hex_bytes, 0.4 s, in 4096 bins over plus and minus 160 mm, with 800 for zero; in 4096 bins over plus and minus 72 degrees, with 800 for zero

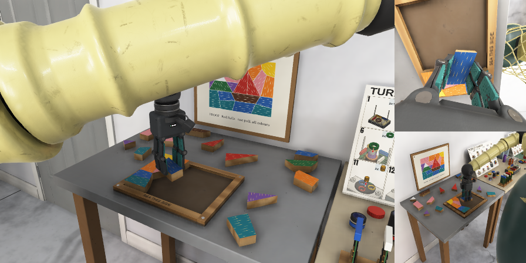R -77 378 706, 0 100 0, -84 0 -54, 38. Base. Camera 455, 0 38 93, 100 1 0

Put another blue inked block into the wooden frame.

8E79D483C80580B593B56800800800
